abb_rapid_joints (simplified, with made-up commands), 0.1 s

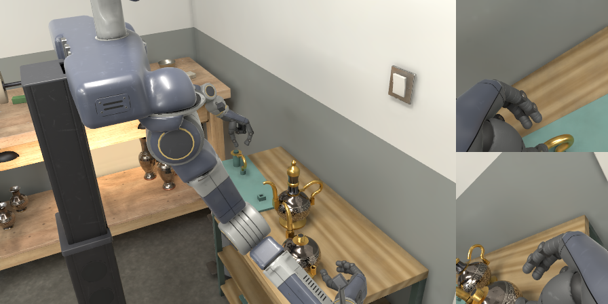R joints 13 27 72 46 35 -106 -46, 427 -269 142, 2 97 -26, 100 -3 -1, 30, tips 15 24 125, 24 69 126, 6 69 125, -10 40 66, -22 39 60. L joints 76 58 -92 57 95 -43 -33, 513 446 148, -2 -22 -98, -100 9 0, 26, tips 15 -26 125, 24 -67 126, 6 -67 125, -10 -40 66, -22 -39 60. Torso joints 713. Base. Camera -113 -956 969, 33 81 -49, 91 -40 -6
T_ROB_R: MoveAbsJ [13.4,26.7,71.8,46.4,34.8,-106.0,-46.4], v10, fine, tool0;
T_ROB_R: g_MoveTo 29.8;
T_ROB_R: Set_thumb [15.1,24.2,124.6];
T_ROB_R: Set_index [23.6,68.9,125.6];
T_ROB_R: Set_middle [6.0,69.2,125.3];
T_ROB_R: Set_ring [-9.7,40.3,66.1];
T_ROB_R: Set_little [-21.5,39.2,59.6];
T_ROB_L: MoveAbsJ [76.5,57.7,-91.8,57.2,94.8,-43.3,-33.0], v10, fine, tool0;
T_ROB_L: g_MoveTo 25.8;
T_ROB_L: Set_thumb [14.9,-26.2,124.6];
T_ROB_L: Set_index [23.9,-66.9,125.6];
T_ROB_L: Set_middle [6.2,-67.3,124.9];
T_ROB_L: Set_ring [-9.9,-40.0,66.0];
T_ROB_L: Set_little [-21.6,-39.0,59.5];
Set_torso [713.0];
Set_base [0.0,0.0,0.0];

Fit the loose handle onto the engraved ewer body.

T_ROB_R: MoveAbsJ [13.5,26.8,71.7,46.3,34.8,-105.9,-46.5], v10, fine, tool0;
T_ROB_R: g_MoveTo 30.0;
T_ROB_R: Set_thumb [14.8,23.8,124.5];
T_ROB_R: Set_index [23.5,68.8,125.8];
T_ROB_R: Set_middle [6.0,69.3,125.3];
T_ROB_R: Set_little [-21.3,39.1,59.7];
T_ROB_L: MoveAbsJ [75.2,55.4,-90.9,54.0,95.0,-42.2,-36.1], v150, fine, tool0;
T_ROB_L: Set_thumb [15.0,-26.1,124.6];
T_ROB_L: Set_index [23.3,-67.1,125.6];
T_ROB_L: Set_middle [6.2,-67.5,124.9];
T_ROB_L: Set_ring [-9.9,-39.9,65.8];
T_ROB_L: Set_little [-21.4,-39.0,59.6];
